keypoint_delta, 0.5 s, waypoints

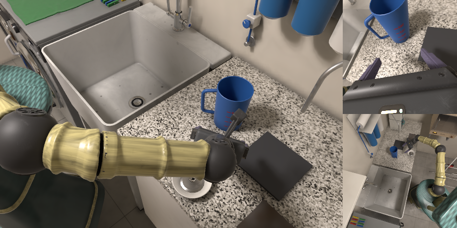R 122 588 397, 21 69 69, 93 8 -36, 108. Camera 1005, -1 78 63, 100 1 0

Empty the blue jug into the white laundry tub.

R531518507489445527501429563
